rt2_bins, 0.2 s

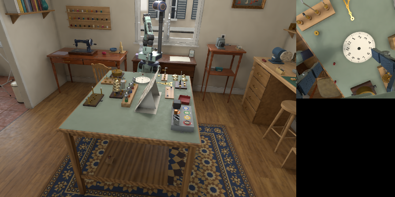R 427 254 215, 4 -2 -100, 98 19 3, 138. Base. Camera 2199 1240 890, -76 -42 -50, -50 87 2

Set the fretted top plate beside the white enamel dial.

0 133 163 114 140 133 124 0 128 128 128
